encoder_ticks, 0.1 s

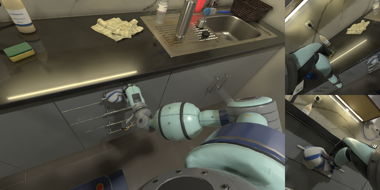R joints 32 64 -86 103 -56 -58 130, 517 -350 779, 68 -4 -73, 73 -5 68, 1, tips 21 40 125, 27 57 126, 5 55 125, -13 52 122. L joints 115 12 -82 108 79 -99 95, 449 -60 1198, 0 0 -100, -100 0 0, 96, tips 15 12 123, 21 -106 124, 4 -106 125, -13 -107 122. Torso joints 426. Camera 110 -196 1342, 53 -31 -79, -38 -92 11
2416,2778,1067,3217,1408,1387,3530,1,21,40,125,27,57,126,5,55,125,-13,52,122,3354,2180,1110,3280,2951,926,3131,96,15,12,123,21,-106,124,4,-106,125,-13,-107,122,426

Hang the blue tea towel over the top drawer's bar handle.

2426,2788,1065,3208,1387,1432,3549,0,19,70,110,20,39,118,5,47,121,-13,51,121,3354,2180,1110,3279,2951,926,3130,96,15,12,123,21,-106,124,4,-106,125,-13,-107,122,426
